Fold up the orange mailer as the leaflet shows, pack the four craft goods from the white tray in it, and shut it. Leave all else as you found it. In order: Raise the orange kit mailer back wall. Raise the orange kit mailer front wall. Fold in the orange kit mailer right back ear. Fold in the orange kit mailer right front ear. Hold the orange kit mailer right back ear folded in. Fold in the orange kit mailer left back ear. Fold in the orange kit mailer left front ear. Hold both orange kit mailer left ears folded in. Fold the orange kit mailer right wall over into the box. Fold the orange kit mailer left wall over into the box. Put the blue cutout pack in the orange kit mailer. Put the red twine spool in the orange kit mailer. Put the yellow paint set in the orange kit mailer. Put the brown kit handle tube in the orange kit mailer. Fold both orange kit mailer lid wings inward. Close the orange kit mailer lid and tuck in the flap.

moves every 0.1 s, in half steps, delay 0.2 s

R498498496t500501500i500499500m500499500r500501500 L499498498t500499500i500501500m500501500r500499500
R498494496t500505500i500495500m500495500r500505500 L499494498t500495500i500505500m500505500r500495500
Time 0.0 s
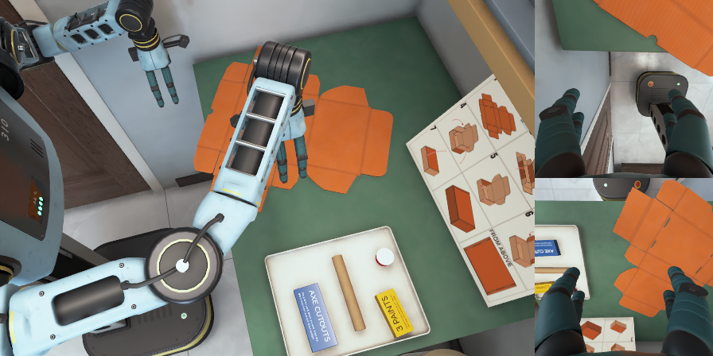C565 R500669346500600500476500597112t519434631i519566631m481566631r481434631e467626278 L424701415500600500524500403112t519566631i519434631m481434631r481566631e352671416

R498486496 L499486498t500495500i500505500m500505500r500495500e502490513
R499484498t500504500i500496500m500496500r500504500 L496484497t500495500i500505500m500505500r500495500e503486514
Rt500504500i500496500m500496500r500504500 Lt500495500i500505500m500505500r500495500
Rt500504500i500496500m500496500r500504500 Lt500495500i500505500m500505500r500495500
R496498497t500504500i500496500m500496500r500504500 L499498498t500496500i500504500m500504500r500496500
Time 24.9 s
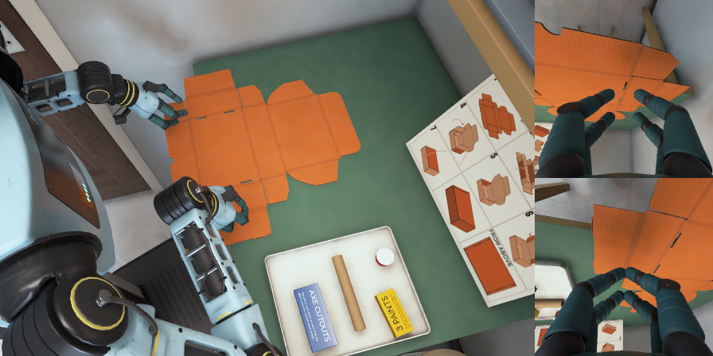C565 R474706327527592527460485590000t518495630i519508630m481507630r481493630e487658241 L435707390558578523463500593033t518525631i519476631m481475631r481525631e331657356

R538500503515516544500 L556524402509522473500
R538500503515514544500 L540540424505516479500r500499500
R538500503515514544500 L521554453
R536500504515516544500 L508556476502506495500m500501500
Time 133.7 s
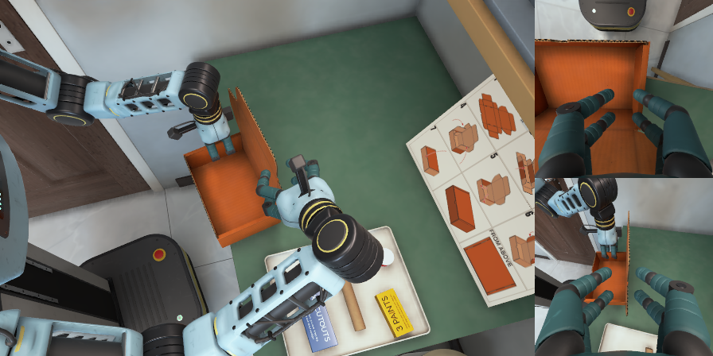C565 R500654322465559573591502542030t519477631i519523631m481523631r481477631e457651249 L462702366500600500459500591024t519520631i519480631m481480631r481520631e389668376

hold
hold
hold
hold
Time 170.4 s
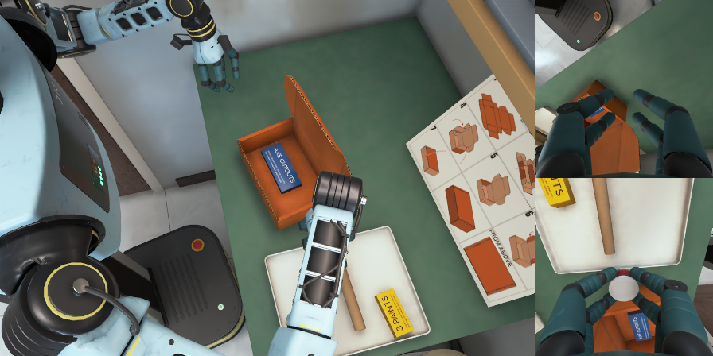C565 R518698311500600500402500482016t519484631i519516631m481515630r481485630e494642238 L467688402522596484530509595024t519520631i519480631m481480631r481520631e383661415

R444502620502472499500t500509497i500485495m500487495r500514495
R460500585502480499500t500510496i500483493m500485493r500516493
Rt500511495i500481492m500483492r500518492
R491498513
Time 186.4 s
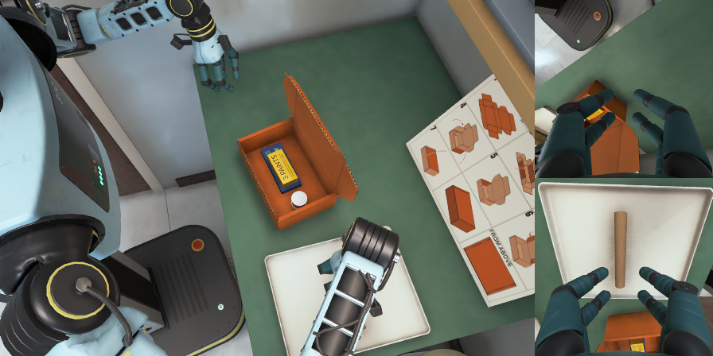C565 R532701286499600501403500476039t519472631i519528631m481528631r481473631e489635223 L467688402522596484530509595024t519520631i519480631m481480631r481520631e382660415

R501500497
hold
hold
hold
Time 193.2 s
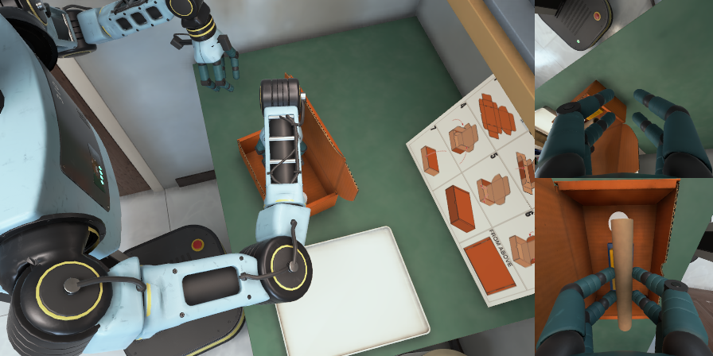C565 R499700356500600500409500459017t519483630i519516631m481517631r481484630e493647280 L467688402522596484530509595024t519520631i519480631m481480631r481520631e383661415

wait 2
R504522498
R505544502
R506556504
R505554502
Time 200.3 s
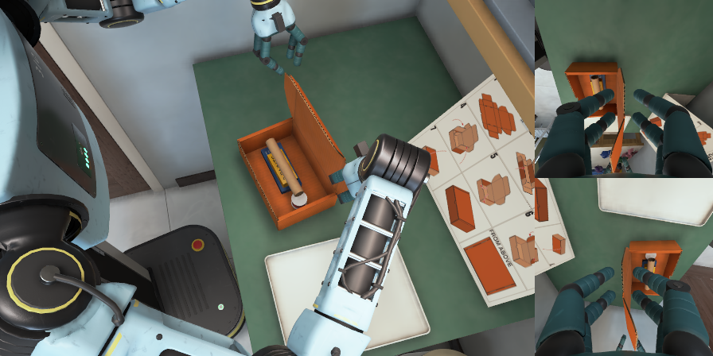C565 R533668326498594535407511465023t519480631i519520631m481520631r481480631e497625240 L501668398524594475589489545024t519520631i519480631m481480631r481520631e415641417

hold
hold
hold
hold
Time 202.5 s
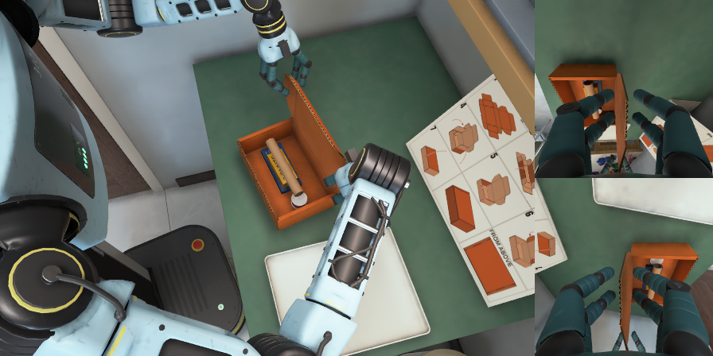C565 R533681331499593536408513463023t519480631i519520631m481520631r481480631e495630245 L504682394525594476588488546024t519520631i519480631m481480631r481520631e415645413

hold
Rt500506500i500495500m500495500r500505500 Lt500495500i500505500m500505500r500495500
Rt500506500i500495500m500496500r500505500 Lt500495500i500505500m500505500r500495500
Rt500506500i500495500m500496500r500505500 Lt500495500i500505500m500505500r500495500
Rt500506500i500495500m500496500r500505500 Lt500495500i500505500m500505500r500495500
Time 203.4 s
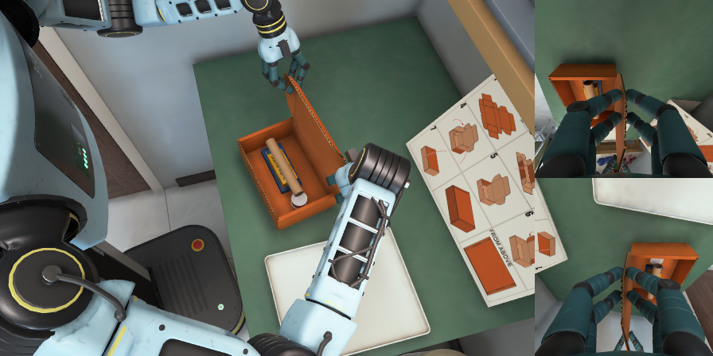C565 R533681331499593536408513463000t519493631i519510632m481510631r481491631e495630245 L504681394525594476588488546001t519508631i519491631m481491632r481509631e415645413

Rt500501499i500498499m500499500r500501499 Lt500492496i500513494m500514494r500488494
Rt500509496i500486494m500489495r500512494 Lt500485491i500524486m500526486r500478487
Rt500516491i500475486m500478487r500523486 Lt500480488i500530480m500531480r500472481
Rt500521488i500469480m500471481r500530480 Li500528481m500529481
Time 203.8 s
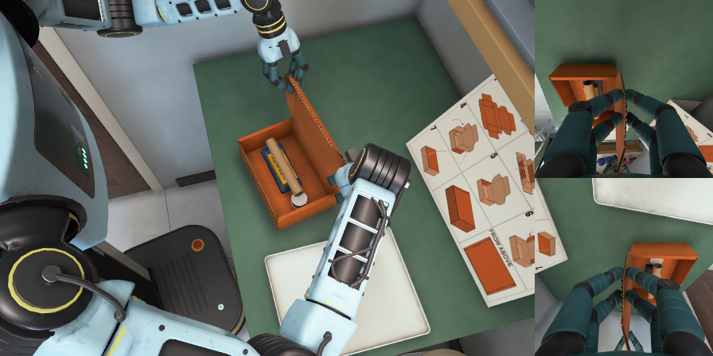C565 R533681331499593536408513463000t519494631i519509631m481508631r481493631e495630245 L504682394525594476588488546000t519507631i519493631m481493631r481506631e415645413

hold
Lm500528482
R495498498498506501500 L495498498500494500500
R490498498498520505500 L491498496497480504500
R487498496497530508500 L487498493495470507500
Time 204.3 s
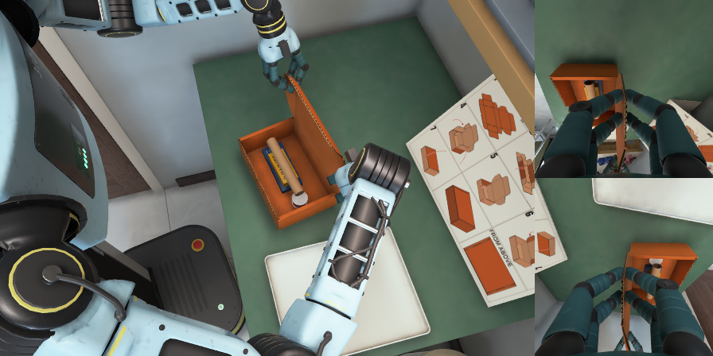C565 R533681331499593536408513463000t519495630i519508631m481507630r481494631e495630245 L504682394525594476588488547000t519506630i519493630m481493630r481506630e415645413

R484498495496538511500 L487498491494462510500
R482498496496540511500 L486498489492460511500
R482498496497540513500 L486498489492460511500
R483498497498540514500 L487498488491460509500
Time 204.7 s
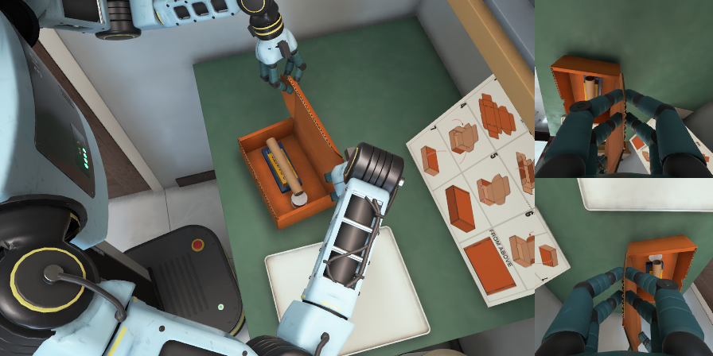C565 R530681330501594534402507482000t519495630i519507631m481507630r481494630e494631244 L502681393525594478577494563000t519506630i519493630m481493630r481506630e414646412

R484500499498540514500 L489500488489460510500
R485500501501540515500 L492500488488460508500
R485498501501540515500 L492498488487462509500
R483498502504540516500 L491498487486462507500e498516479
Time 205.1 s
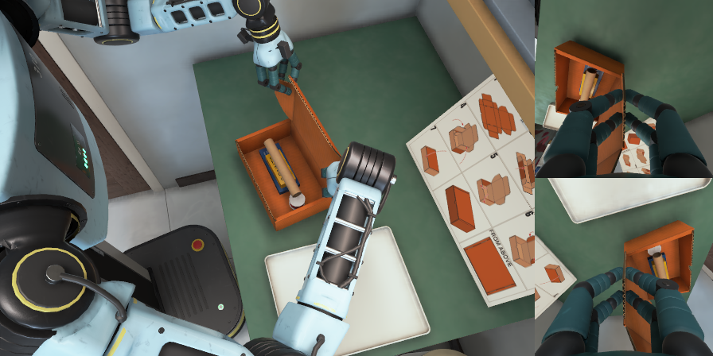C565 R528681330501595533400499505000t519495630i519507631m481507630r481495630e494632243 L501682392525595479561502579000t519506630i519493630m481493631r481506630e413648410

R483498502505540515500 L490498485486460507500
R483500502506540513500 L490500485486460503500t500482490r500473482
R481500503508540512500 L489500483487460500500
R480500505508542512500 L490500485487460500500
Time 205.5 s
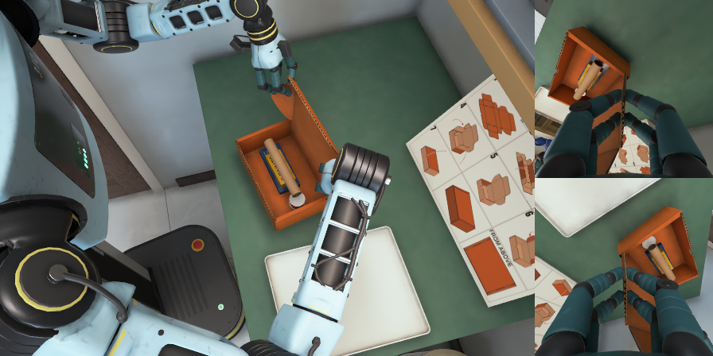C565 R526681330501594534404491525000t519495630i519508631m481508631r481495630e493633243 L500681390525594478544509589000t519506630i519493630m481493631r481506630e412650408

R480500505510542511500 L489500483486460498500
R480500505511540508500t500519489m500471480r500527482 L489502483487460496500
R478502505513540504500 L488502481491460491500
R475504504515540499500 L487504479494462487500i500529481m500529481r500474483
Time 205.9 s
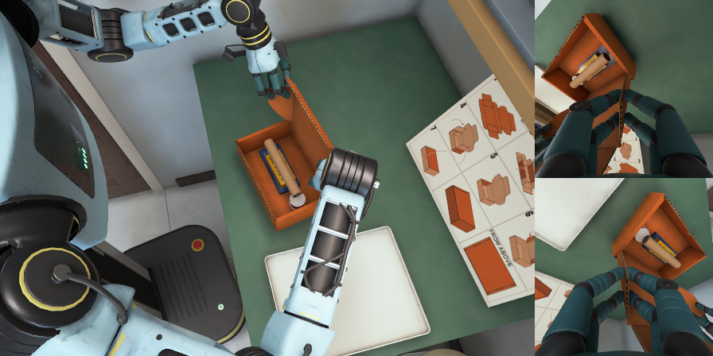C565 R523682331504592538415484550000t519495630i519508631m481508631r481495630e490636240 L498682388531592478519517597000t519505629i519493630m481493631r481505630e408654404

R472504503516540496500 L487504478495462485500
R472506503517538494500 L486506476494462483500
R472506503518538491500 L484508477495464480500
R470508504519536488500 L484510477495464478500e442522455
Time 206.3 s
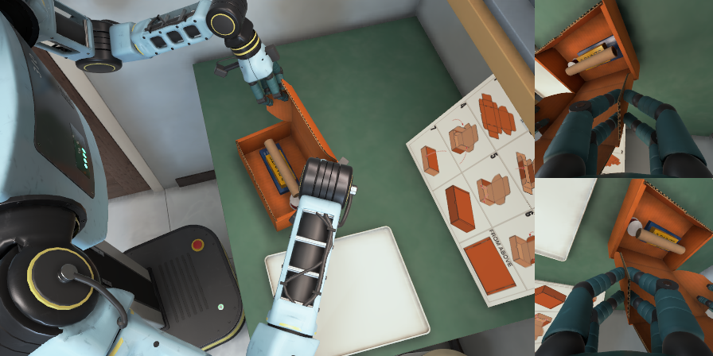C565 R520682331514590542426481565000t519496630i519508631m481508631r481495630e487638237 L496682385541590482501519598000t519505629i519493631m481492631r481505630e402657401

R470510504521534487500 L482512478497466477500e437520451
R470512502521532485500 L482514478498468474500t500484491m500530480e432518449
R470514502522530482500t500517490 L479516477501470470500
R469518500524526477500 L478520478503474467500
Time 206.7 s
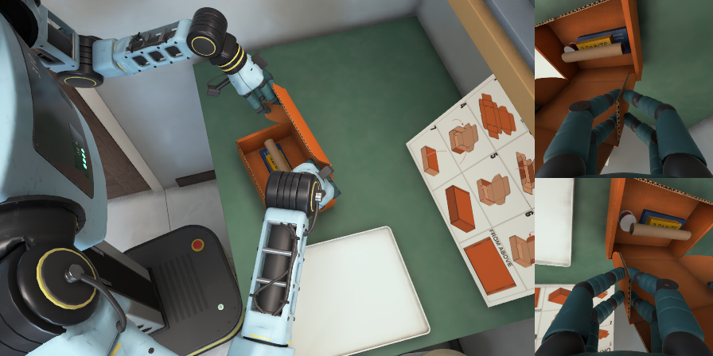C565 R516684331531583547442478578000t519496630i519508631m481508631r481495630e479642232 L494684382556583492481522596000t519505629i519492631m481492631r481505630e390661393

R468522498522522473500 L476524479507480465500
R466526495522514469500 L475528481511488463500
R467528492520508465500 L473532482514494462500
R468532489519500461500t500517491i500469479m500470479r500526483 L472534485517500462500
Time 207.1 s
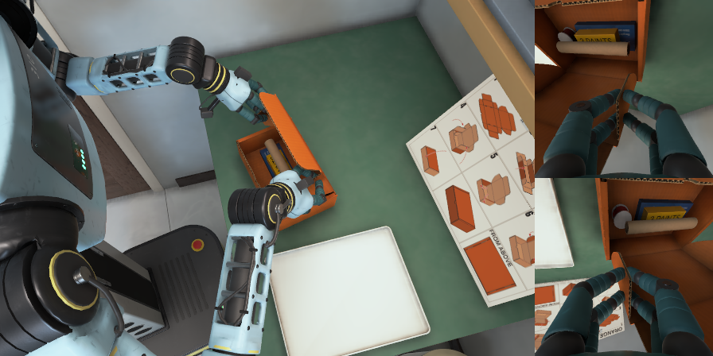C565 R511687331549571551450475583000t519496629i519508631m481508631r481495630e470647228 L490687379571571502473524593000t519505629i519492631m481492631r481505630e377661385

R470534488516496461500e436512474 L473536487520504463500t500485492i500530479r500475484
R472534489515492459500 L474538488522508464500
R474536488512490458500 L475538490524510463500
R478530491507490465500 L478534491520510472500
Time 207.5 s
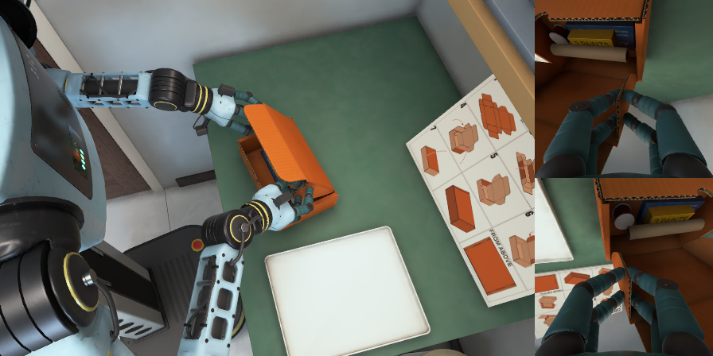C565 R507692329563553557445479581000t519496630i519508631m481508631r481495630e459649224 L486692377584554509478520595000t519505629i519492631m481492631r481505629e364658379

R482520496504492478500 L486522494513508482500
hold
Lm500531479
R496500502
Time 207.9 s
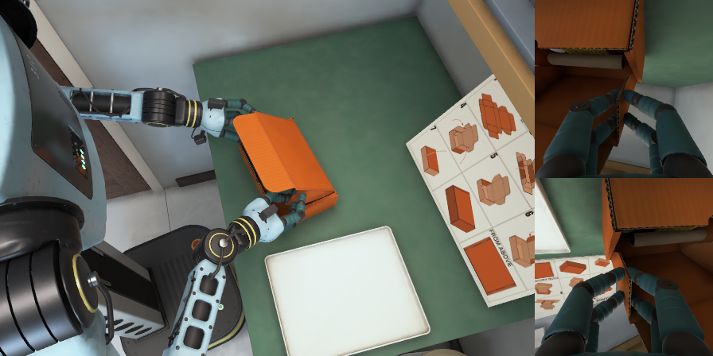C565 R505695328568542561439485578000t519496630i519508631m481508631r481495630e452650223 L484695376590542509484514598000t519505629i519492631m481492631r481505630e360656375

hold
Rm500469478r500525484
hold
Lt500489495i500524485m500524485r500481489
Lt500496498i500509496m500509496r500493497
Lt500501500i500499500m500499500r500501500
Lt500503500i500497500m500497500r500503500
L499502498t500505500i500495500m500495500r500504500
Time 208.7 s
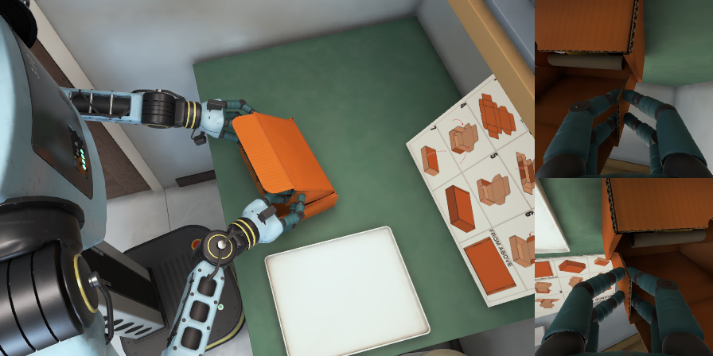C565 R505696328568541561439485578000t519496630i519508631m481508631r481495630e451651223 L484695376591541509484514598000t519506629i519492631m481492631r481506630e359656374

Lt500511501i500490500m500489500r500511501
Rt500516492 L499500498500500500500t500513501i500492500m500491500r500512501
Lt500512501
Lt500503501m500498500r500503500
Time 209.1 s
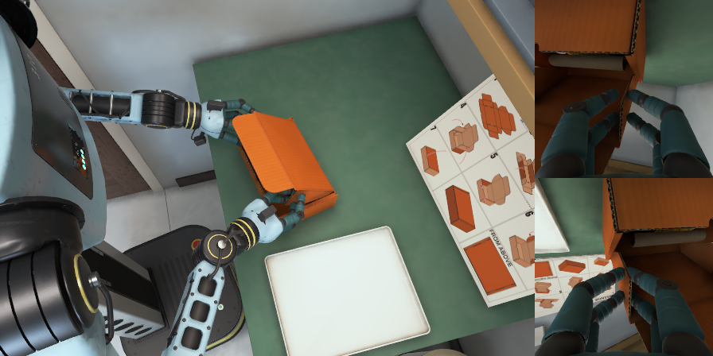C565 R505696328568541561439486578000t519496630i519508631m481508631r481495630e451651223 L484696376591542509484514598018t519517630i519483631m481483631r481516631e359656374

L498500501t500498501
hold
Lt500498500
hold
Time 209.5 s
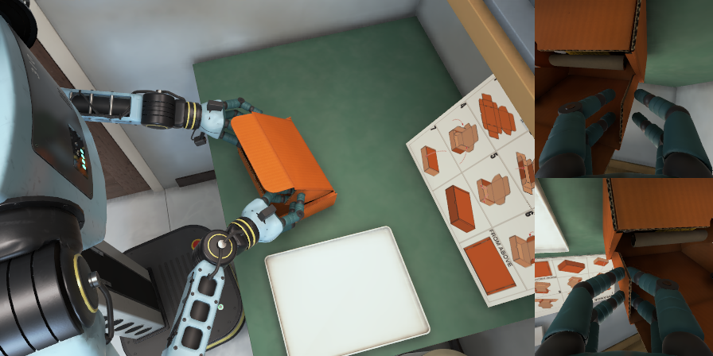C565 R505696328567541561438486577000t519496630i519508631m481508631r481495630e451651223 L484696376590542509484514598022t519520631i519481631m481481631r481520631e359656374

hold
L495498498
L477492494
Ri500468478m500468477r500524485 L456488493
L439486508
L434486529
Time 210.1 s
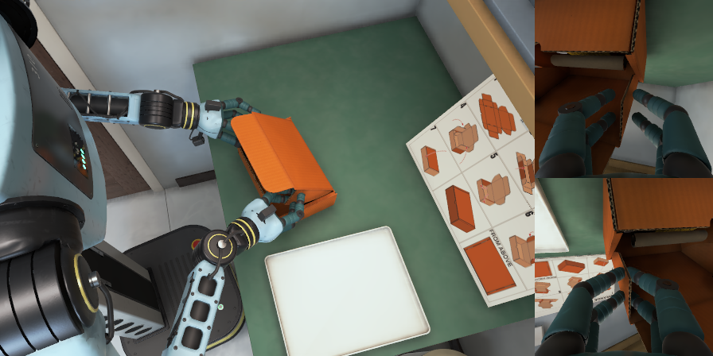C565 R505696328567541561438486577000t519495630i519508631m481508631r481495630e451650223 L482695375590542509484514598022t519519631i519481631m481481631r481520631e358656374

L446472545505504502500
L466452553513510507500
L493424548518516513500
R498500501500500500500 L510412538522518516500
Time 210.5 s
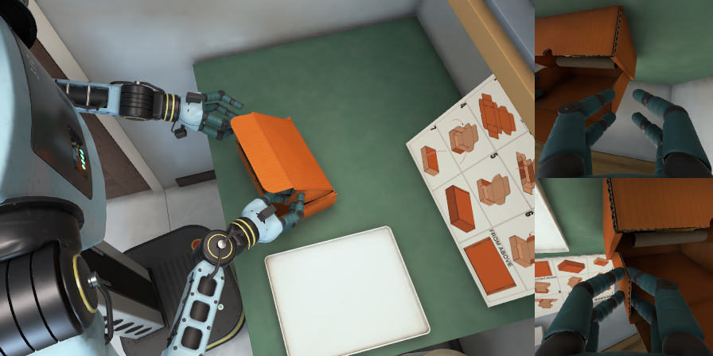C565 R505696328567541561438486577000t519495630i519508631m481508631r481495630e451651223 L472692380590542508485512598022t519519631i519481631m481481631r481520631e349649377

L513430522517514512500
L507460510510508506500
hold
hold
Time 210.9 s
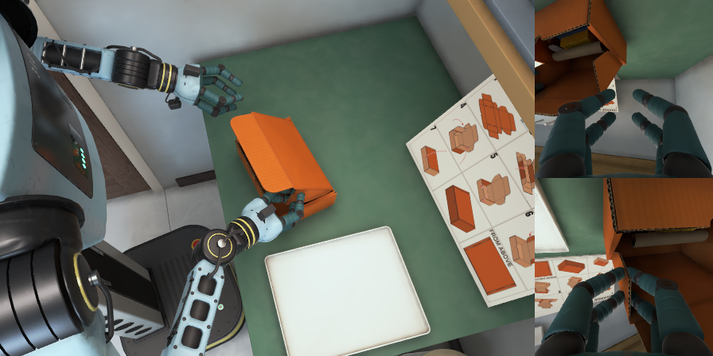C565 R505696328567542561438486578000t519495630i519508631m481508631r481495630e451650223 L473679386587549505494500600022t519519631i519481631m481481631r481520631e351643399

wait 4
L499500498
hold
Rt500515493m500468476r500524486 L501500497
hold
hold
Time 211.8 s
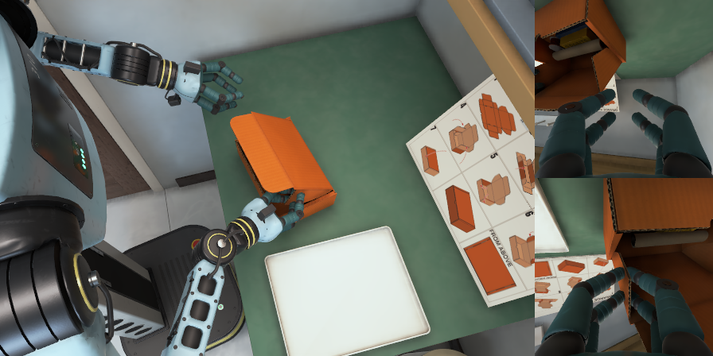C565 R505696328567542561438486578000t519495630i519508631m481508631r481495630e451651223 L473679386587549505494500600022t519519631i519481631m481481631r481520631e351643400

hold
L512484489511510508500t500506500i500494500m500494500r500505500e523504524
L525468478521518514500t500507500i500492500m500493500r500507500e549508549
L534458469529526521500t500506500e574512563
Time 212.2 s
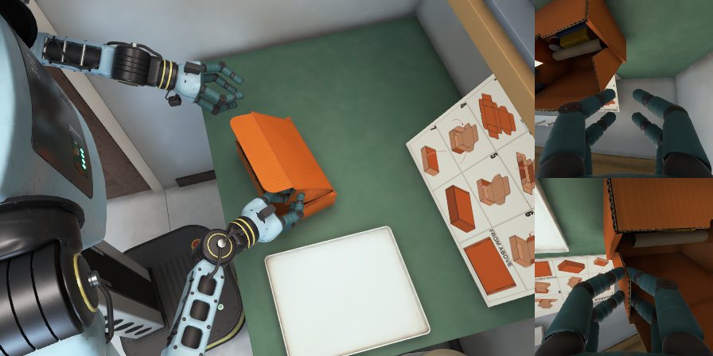C565 R505696328567542561438486578000t519495630i519508631m481508631r481495630e451651223 L474678386587549505496499600024t519520631i519480631m481480631r481520631e352643400

L536456469532528524500e587514561
L535454467532528524500
Rm500467475 L534456465532528524500
L534460461530530525500
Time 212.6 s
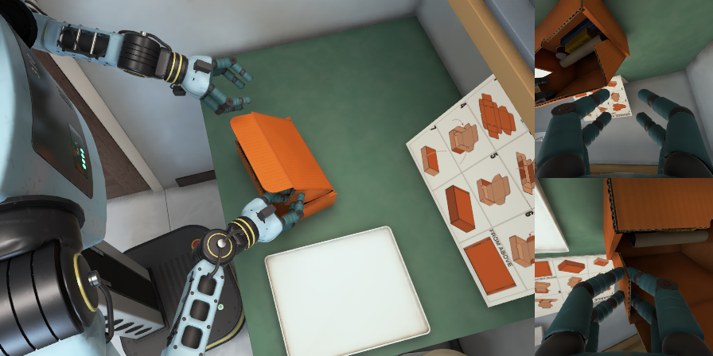C565 R505696328567542561438486578000t519495630i519508631m481508631r481495630e451650223 L479671381581559502511481598037t519526631i519474631m481474631r481526631e365646410

L532464457532530524500
L531470451532530524500
L528476445532530524500
L527482442532528524500
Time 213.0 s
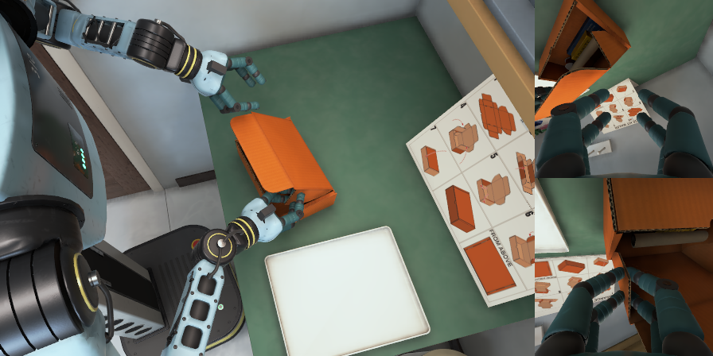C565 R505696328567542561438486578000t519495630i519508631m481508631r481495630e451650223 L484666375573568501528468591037t519526631i519473631m481474631r481526631e379649412

L525486438530528525500
L525488438531528522500
L522490437531528522500
L522492437532528524500
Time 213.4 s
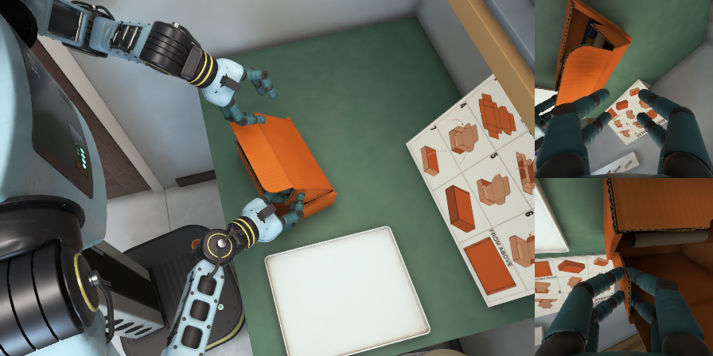C565 R505696328567542561438486578000t519495630i519508631m481508631r481495630e451650223 L489664364562578505549456575037t519526631i519473631m481474631r481526631e403653407

L520494436532528524500
Rr500523487 L512504436530528525500
L505514435530530525500
L497526437531530522500
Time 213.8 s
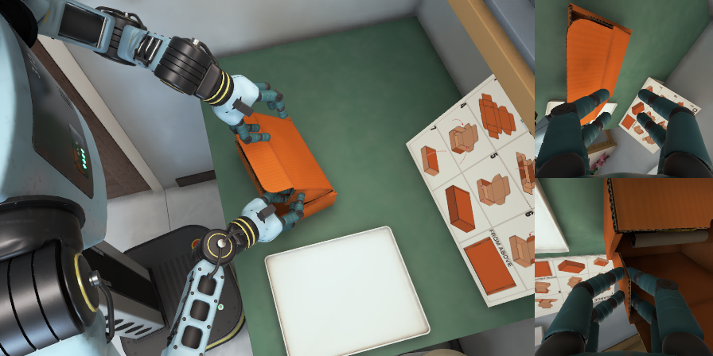C565 R505696328567542561438486578000t519495630i519508631m481508631r481495630e451650223 L492663355554584510564452560037t519526631i519473631m481474631r481526631e416652402

L493532441529528521500e545494452
L490526458521518514500
L493514477511510508500
hold
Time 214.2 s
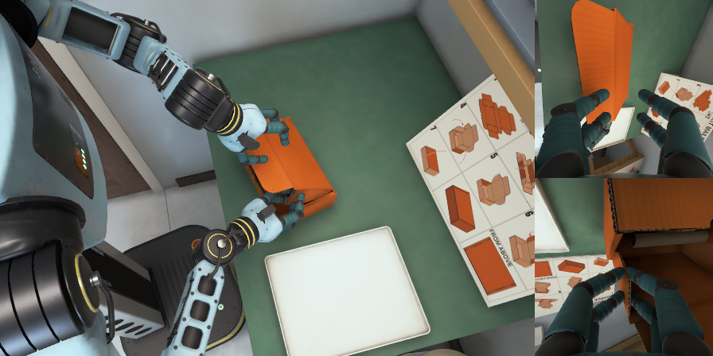C565 R505696328567542561438486578000t519495630i519508631m481508631r481495630e451650223 L492668345544588518579452539037t519526631i519473631m481474631r481526631e427650394

hold
hold
hold
hold
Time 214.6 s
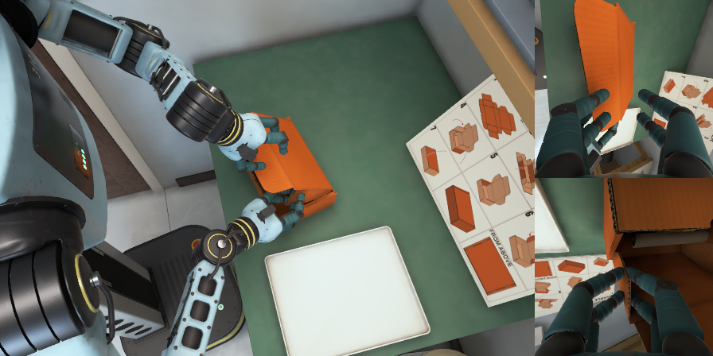C565 R505696328567542561438486578000t519495630i519508631m481508631r481495630e451651223 L492669343543588519581453535037t519526631i519473631m481474631r481526631e429650391

Ri500468477m500467474 L494508501500498500500
L491518500
L489526501500496500500
L489526501
L491518500
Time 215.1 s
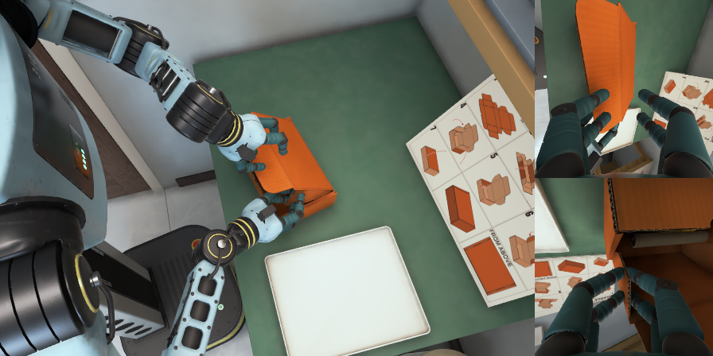C565 R505696328567542561438486578000t519495630i519508631m481508631r481495630e451651223 L491670343543588519581453536037t519526631i519473631m481474631r481526631e429650392

hold
L496504500
Lm500499500
hold
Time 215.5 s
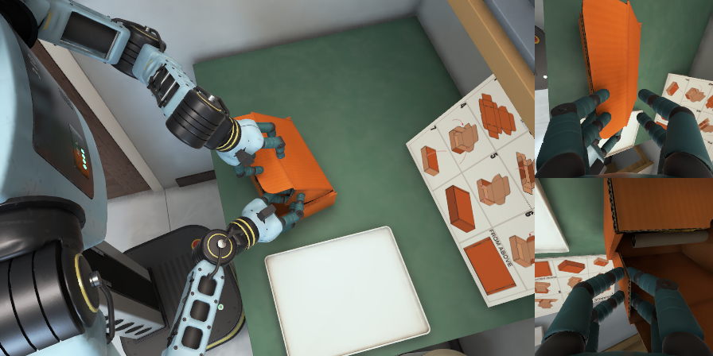C565 R505696328567542561438486578000t519495630i519508631m481508631r481495630e451651223 L490673343543588520580453537036t519526631i519474631m481474631r481526631e427651392

hold
Lm500498500
hold
Rt500508497i500482491m500481489r500512495
Rt500501500i500501500m500501500r500501500
Rt500498500i500502500m500502500r500498500
Rt500496500i500504500m500503500r500496500 Lm500498500
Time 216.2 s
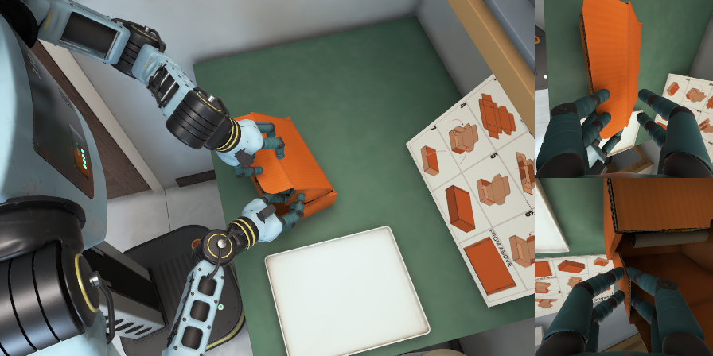C565 R505696328567542561438486578000t519494631i519509632m481510631r481495630e451651223 L490674343543588520580453537036t519526631i519474631m481474631r481526631e427651392

Rt500488500i500509499m500509499r500488500
Rt500486500m500510499r500487500
Rm500506500r500491500 Lm500498500
Rt500497500
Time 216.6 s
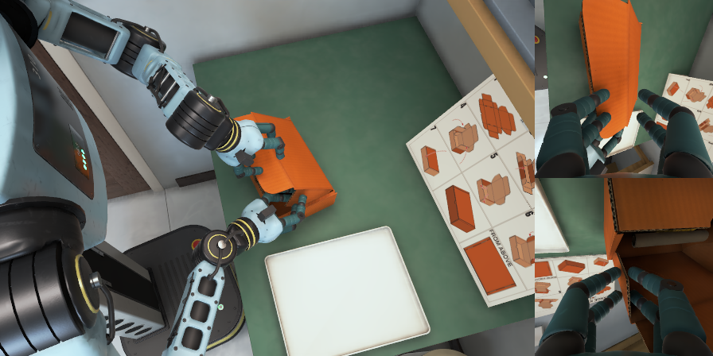C565 R505696328567541561438486577017t519484631i519517631m481517631r481485631e451651223 L490674343543588520580453537036t519526631i519474631m481474631r481526631e427651392

Ri500501500
hold
R487494493 Lm500498501
R469488478
R461484454
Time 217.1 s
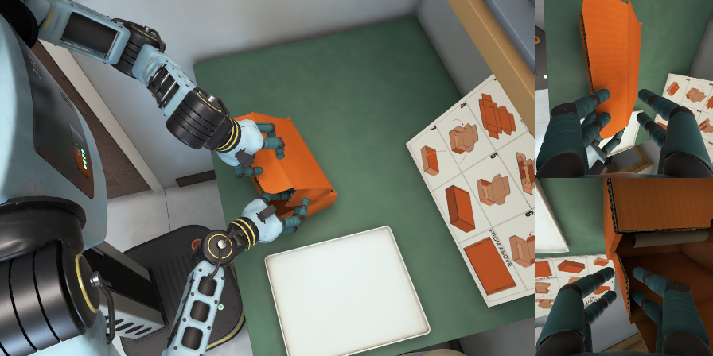C565 R504696328567541561438486577022t519480631i519519631m481520631r481481630e451650223 L490674343543588520580453537036t519526631i519474631m481473631r481526631e427651392

R472488431
R495488428498496505500
R520484443494488514500
R537478466492480524500
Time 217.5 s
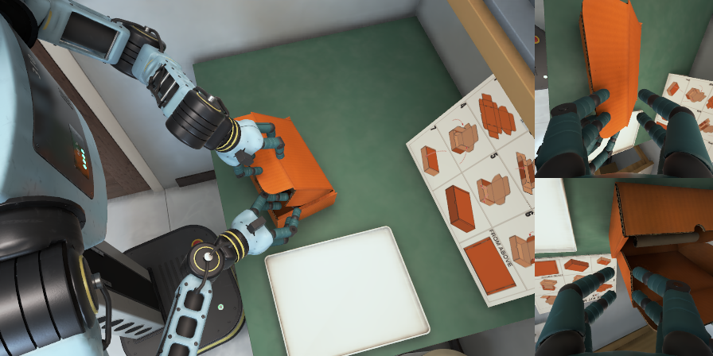C565 R500693318567542562438485577022t519481631i519519631m481520631r481481630e449643214 L490674343543588520580453537037t519526631i519474631m481473631r481526631e427651392

R543474487488476530500
R543472501488474533500
R544470507486474534500
R542470508486472534500
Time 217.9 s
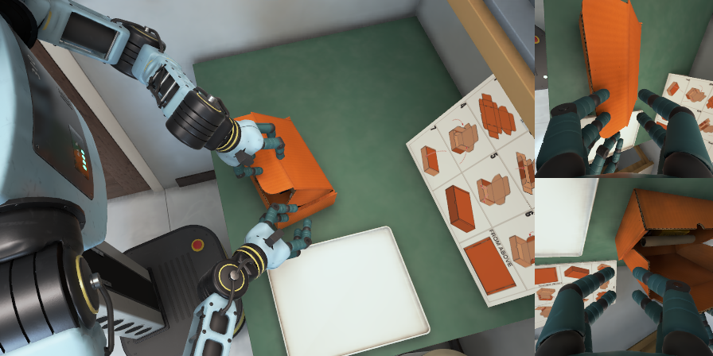C565 R506690314551555566432479570022t519481631i519519631m481520631r481481630e464631209 L490674343543588520580453537037t519526631i519474631m481473631r481526631e427651392

R544470507486472534500
R537472506490478530500
R523478506
R509488504
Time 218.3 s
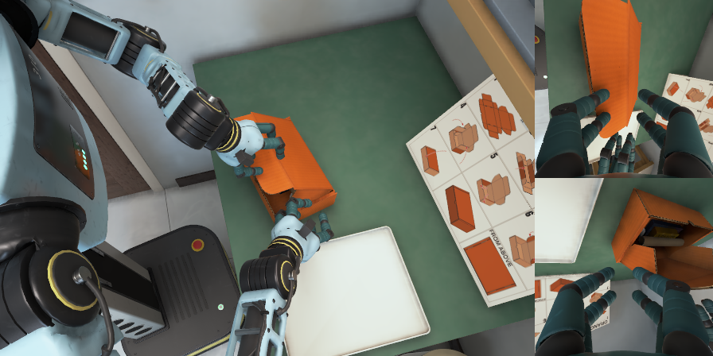C565 R513686315529568567427471562022t519481631i519519631m481520631r481481630e477620211 L490674343543588520580453537037t519526631i519474631m481473631r481526631e427651392

R499496503499496503500 Lm500499500
hold
hold
hold
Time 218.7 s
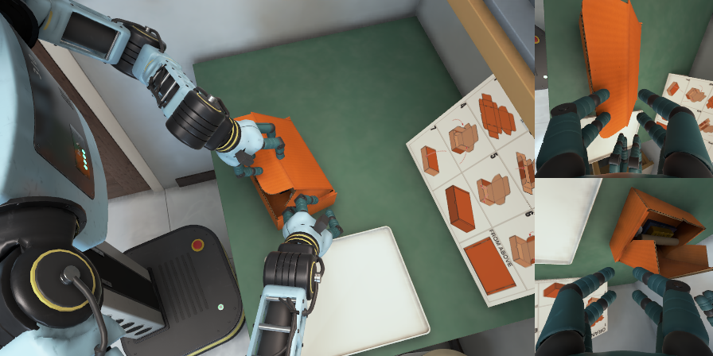C565 R514685316525569568426468559022t519481631i519519631m481520631r481481630e479618211 L490674343543588520580453537037t519526631i519474631m481473631r481526631e427651392

R498498501
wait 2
R520502521490488503500t500504500i500495500m500495500r500504500
R540504545482476505500
R557506563476464505500t500504500i500495500m500495500
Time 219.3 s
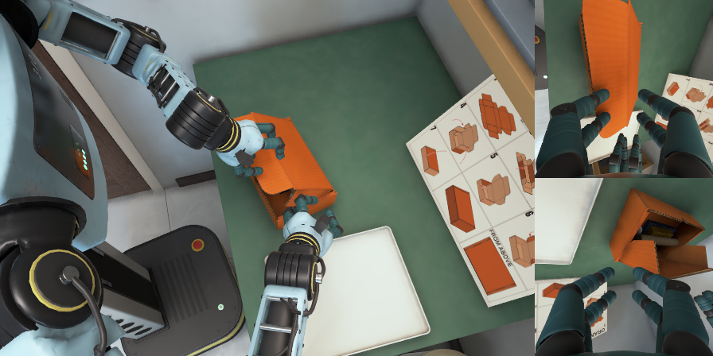C565 R515685316524570568426468559022t519481631i519519631m481519631r481481630e479618211 L490674343543588520580453537037t519526631i519474631m481473631r481526631e427651392

R558506571474460506500t500504500i500495500m500495500r500504500
R555506582472458507500t500504500i500495500m500495500
R547508593472460507500t500504500i500495500m500495500r500504500
R532514609476464505500t500504500i500495500m500495500r500504500
